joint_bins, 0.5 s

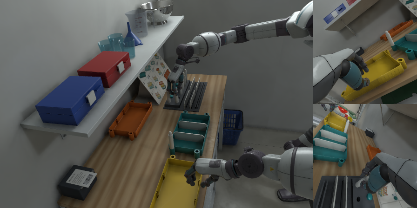R joints 82 57 -59 92 79 -56 -12, 791 -313 108, 0 -1 -100, 77 64 0, 10, tips 22 43 152, 34 70 154, 8 75 154. L joints 84 70 -77 104 42 -23 39, 774 357 89, 32 -11 -94, -89 32 -34, 20, tips 21 -38 153, 34 -78 155, 9 -79 155. Torso joints 452. Base. Camera 870 963 883, 4 -83 -55, -99 3 -12

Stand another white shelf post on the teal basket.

133 129 131 131 130 120 130 0 127 122 131 128 130 129 128 130 129 128 128 128 128 128 128 128 43 128 128 128 128 128 128 128 128 128 128 128 128 128
